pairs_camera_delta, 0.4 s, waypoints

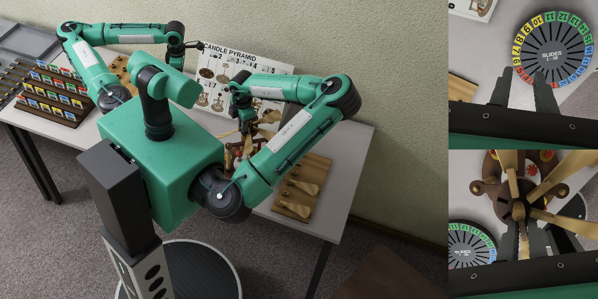R 67 -81 1625, 4 63 78, 42 69 -59, 13. L -177 -286 1791, 1 64 77, -4 77 -64, 28. Base. Camera 1473, -1 -64 -77

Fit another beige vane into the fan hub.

R: position x=+6 y=-30 z=-43 rotation rx=+0.0 ry=+1.0 rz=+1.2 | L: position x=+0 y=+0 z=+0 | base forward=+0 left=+0 turn_left=+0.0
